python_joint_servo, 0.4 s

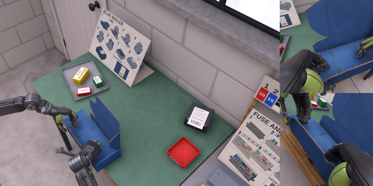R joints 51 25 -72 109 32 -66 58, 435 46 868, -5 23 -97, 90 43 5, 74, tips 15 2 125, 21 92 126, 4 90 125, -13 93 122, -28 94 108. L joints 21 56 -27 115 63 -60 41, 448 206 903, -11 -47 -88, -99 9 7, 37, tips 15 -21 124, 21 -72 125, 4 -73 125, -13 -73 122, -27 -75 109. Torso joints 434. Base. Camera 236 -541 2012, 43 47 -77, 74 -67 0
right.servo_j([0.883, 0.432, -1.264, 1.907, 0.553, -1.145, 1.006])
right.gripper.move(0.074)
right.move_thumb(0.015, 0.002, 0.125)
right.move_index(0.021, 0.092, 0.126)
right.move_middle(0.004, 0.090, 0.125)
right.move_ring(-0.013, 0.093, 0.122)
right.move_little(-0.028, 0.094, 0.108)
left.servo_j([0.368, 0.973, -0.468, 2.006, 1.100, -1.039, 0.721])
left.gripper.move(0.037)
left.move_thumb(0.015, -0.021, 0.124)
left.move_index(0.021, -0.072, 0.125)
left.move_middle(0.004, -0.073, 0.125)
left.move_ring(-0.013, -0.073, 0.122)
left.move_little(-0.027, -0.075, 0.109)
torso.move(0.434)
base.move(0.000, 0.000, 0.000)

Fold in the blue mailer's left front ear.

right.servo_j([0.879, 0.428, -1.271, 1.874, 0.588, -1.138, 0.991])
right.gripper.move(0.079)
right.move_middle(0.003, 0.100, 0.127)
right.move_ring(-0.013, 0.094, 0.122)
right.move_little(-0.028, 0.093, 0.108)
left.servo_j([0.505, 0.821, -0.548, 1.846, 1.045, -1.083, 0.678])
left.move_index(0.021, -0.073, 0.125)
left.move_middle(0.004, -0.072, 0.125)
left.move_little(-0.027, -0.076, 0.109)
